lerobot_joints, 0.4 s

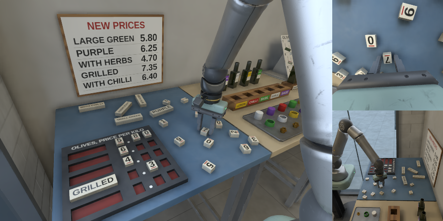R joints 4 26 -16 119 11 37 34, 456 -128 22, 0 0 -100, 88 48 0, 36. Torso joints 475. Base. Camera 53 264 413, 76 -42 -50, -47 -88 2
{"j1.pos": 3.9, "j2.pos": 25.5, "j3.pos": -15.7, "j4.pos": 119.2, "j5.pos": 11.3, "j6.pos": 36.7, "j7.pos": 34.3, "grip.pos": 33, "t1.pos": 474.8, "forward.pos": 0.0, "left.pos": 0.0, "turn_left.pos": 0.0}

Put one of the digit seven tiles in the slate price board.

{"j1.pos": 3.9, "j2.pos": 25.3, "j3.pos": -15.7, "j4.pos": 119.2, "j5.pos": 11.1, "j6.pos": 36.9, "j7.pos": 34.2, "grip.pos": 15, "t1.pos": 474.9, "forward.pos": 0.1, "left.pos": 0.0, "turn_left.pos": 0.0}
